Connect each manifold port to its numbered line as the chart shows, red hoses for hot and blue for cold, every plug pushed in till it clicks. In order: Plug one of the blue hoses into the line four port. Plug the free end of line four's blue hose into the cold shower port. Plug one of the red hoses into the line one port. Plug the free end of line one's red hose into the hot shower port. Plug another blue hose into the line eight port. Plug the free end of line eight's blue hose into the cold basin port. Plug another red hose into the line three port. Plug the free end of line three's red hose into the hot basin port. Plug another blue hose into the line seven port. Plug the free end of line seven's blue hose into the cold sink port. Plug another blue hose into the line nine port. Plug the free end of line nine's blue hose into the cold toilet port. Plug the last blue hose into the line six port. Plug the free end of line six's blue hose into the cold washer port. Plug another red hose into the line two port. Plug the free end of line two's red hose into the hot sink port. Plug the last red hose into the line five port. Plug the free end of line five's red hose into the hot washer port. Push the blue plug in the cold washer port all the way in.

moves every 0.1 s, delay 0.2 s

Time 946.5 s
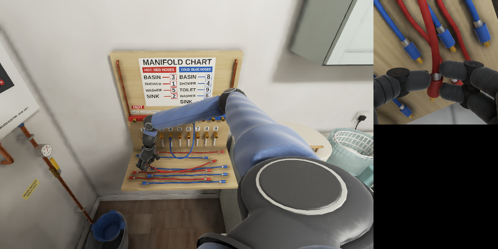C537 R436723432482598509440496420009t500483658i515513660m485515660e549592405 E452537

R491485518501518499500e481497502
R491485518501517499500
R491484518501517499500
R491485518500518499500
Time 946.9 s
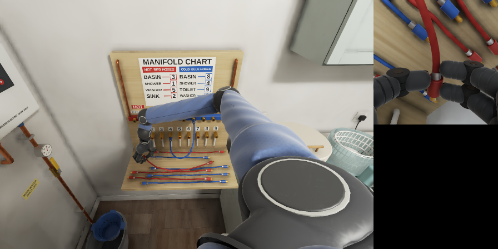C537 R432717441486598514420497439009t500483658i515513660m485515660e542590406 E452537

R490485518500518499500
R491485518501518498500
R490485517501517499500
R491485516501516499500
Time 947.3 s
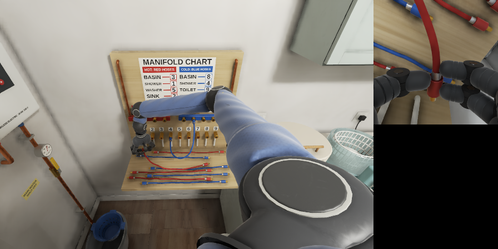C537 R428711450491598517407498463009t500483658i515513660m485515660e534590406 E452537

R493487514500514499500
R495490510500510499500
R497493505501506499500
R499496502501504499500
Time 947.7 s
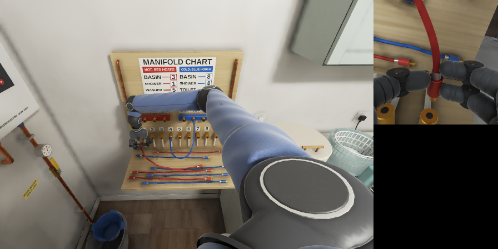C537 R425706458497598518401499487009t500483658i515513660m485515660e525589406 E452537

hold
hold
hold
R499497502502501501500
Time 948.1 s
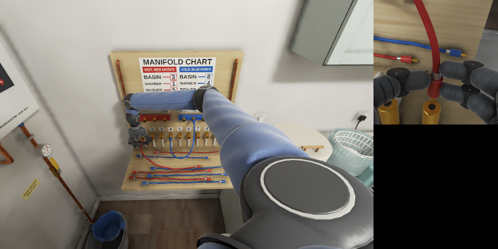C537 R424705460499598519400500494009t500483658i515513660m485515660e522589406 E452537

R499497505503502501500
R500497506
R500498506
R500498505
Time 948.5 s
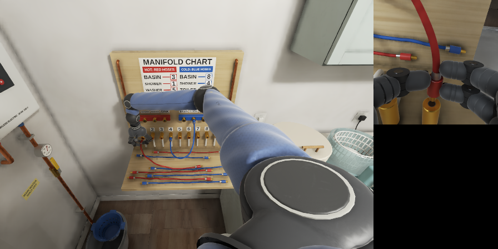C537 R423704462499598521400500495009t500483659i515513660m485515660e522589406 E452537

R500498503
hold
hold
hold
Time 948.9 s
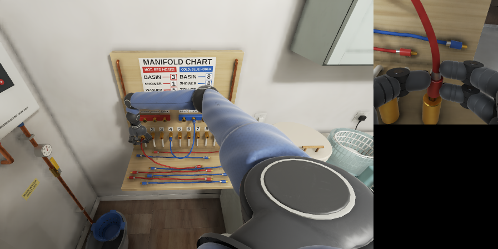C537 R423704464499598521400500495009t500483659i515513660m485515661e521589406 E452537

hold
hold
R500497499
hold
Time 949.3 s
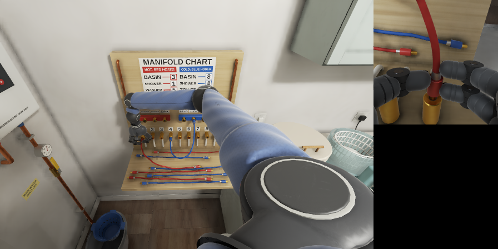C537 R423704464499598521400500495009t500483659i515513660m485516661e521589406 E452537

hold
hold
R500497501
R500497503
R500497504
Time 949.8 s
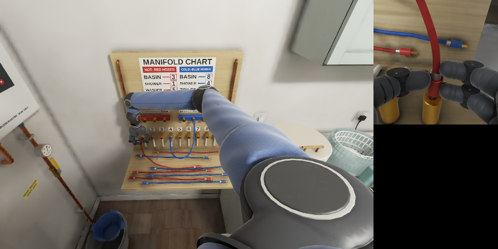C537 R423704465499598521400500495009t500483659i515513660m485515661e521589406 E452537

R500497505t500515491
R500497506
R500497508
R500497509
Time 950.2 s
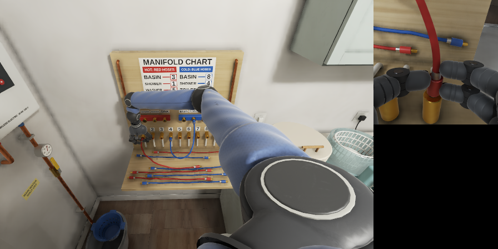C537 R423704466499598521400500495009t500483659i515513660m485515661e520589406 E452537

R499497510
R499497512e491498499
R499497511e491497499
R500496509
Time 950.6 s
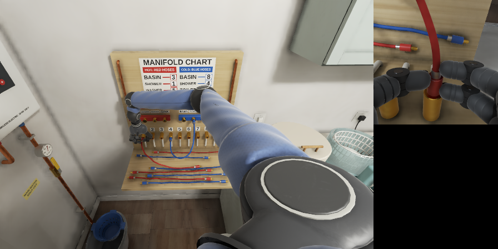C537 R423705469499598521400500495009t500483659i515513660m485515661e519589406 E452537

R500498499
R500497499
hold
R500497499
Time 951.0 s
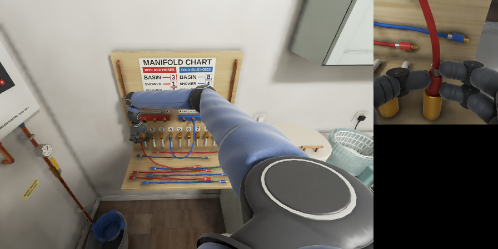C537 R423705469499598522400500496009t500482659i515513659m485515661e519588406 E452537

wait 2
Rt500515491i500490495
R500497498t500508495i500496498m500494496
Rt500498498i500506500m500504498
Rt500491501i500512501m500509499
R500497497t500490501i500512501m500510500
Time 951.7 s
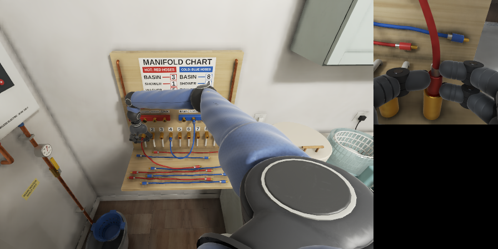C537 R423705468499598522400500496010t500482659i515513659m485516661e519588406 E452537

R500497495t500492501
R500495491t500498499i500503500m500503500
R501491487500501500500
R503486481500506500500
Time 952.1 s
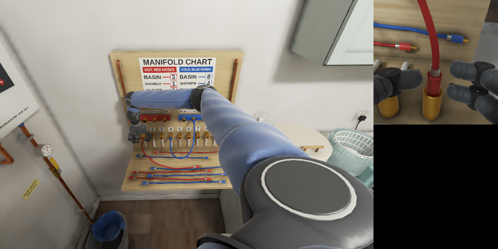C537 R423704467499598522400500496030t500473659i515525660m485525660e520588406 E452537

R505484476501511501500
R511488471501515501500
R519494467501517500500e511497502
R524502466500517500500e510486504
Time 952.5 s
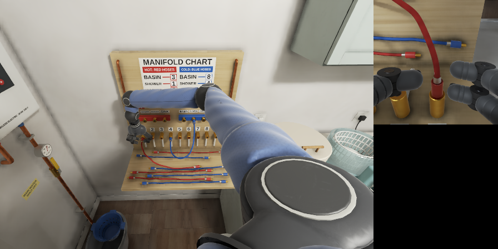C537 R425699459500597523400498507030t500473658i515525660m485525660e524587406 E452537

R530509466500517499500e512486503
R534515467500517499500e513489502
R536518468499516500500e516496501
R537518471499515500500
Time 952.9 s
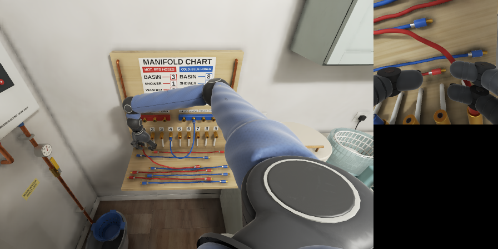C537 R437701444506597524406498533030t500473658i515525660m485525660e532582408 E452537

R539519472499515499500
R539519473499515499500
R539519474499515500500
R539518474499514500500e524508496
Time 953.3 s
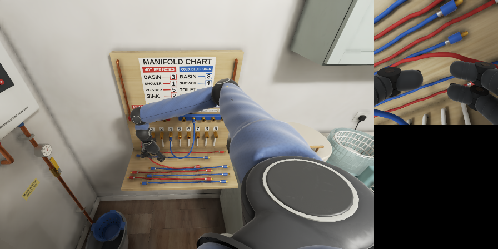C537 R453710432512597521416498554030t500473658i515525660m485525660e541583408 E452537

R541517475499515500500e524505496
R542517477499515500500
R543516479499515500500
R544515481499516500500
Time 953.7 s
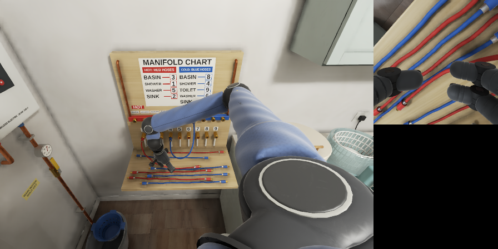C537 R471719421516597518431498572030t500473658i515525660m485525660e553586406 E452537

R544514483499517500500
R544513486499517500500e529501493
R544512489499517500500e530497493
R544512493499518501500e531496492
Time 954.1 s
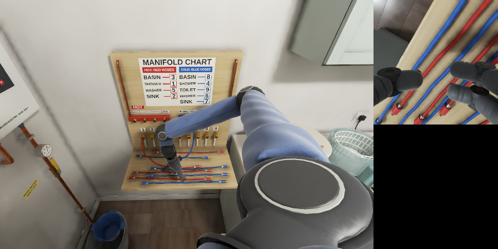C537 R491726413520597512451499587030t500473658i515525660m485525660e566589403 E452537

R542513498499517501500
R537512511499515501500
R529509525499513501500
R516504537
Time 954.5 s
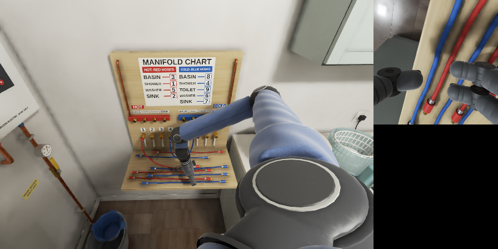C537 R509732412521598506476500597030t500473658i515525660m485525660e579587399 E452537

R504500545500502501500
R499498544
R499497537
R499497528
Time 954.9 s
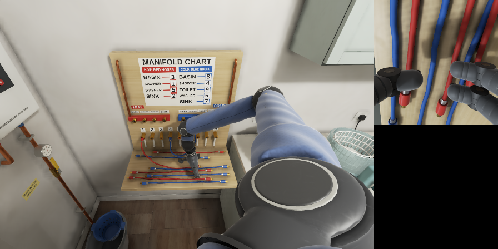C537 R515735429520598502485501599030t500473658i515525660m485525660e582587398 E452537

R499497519
R499497508
R500498501
hold
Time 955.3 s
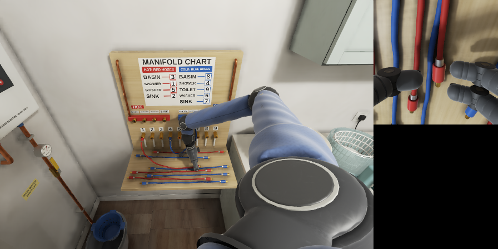C537 R515735440520598502485501599030t500473658i515525660m485525660e579587399 E452537

hold
R499498501497499499500t500504500i500496500m500496500
R499499503494497498500t500504499i500498499m500498499
R499505502495498498500t500503500i500497500m500497500
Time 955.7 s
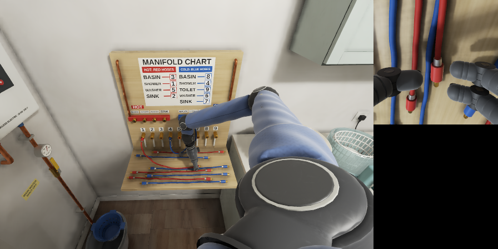C537 R515735441520598502485501599029t500474658i515525660m485525660e578587399 E452537

R500511499t500502499i500498499m500498499
R501512497t500506497i500495498m500495498
R500511497t500499500i500499500m500499500
R500509497t500502500i500497500m500497500
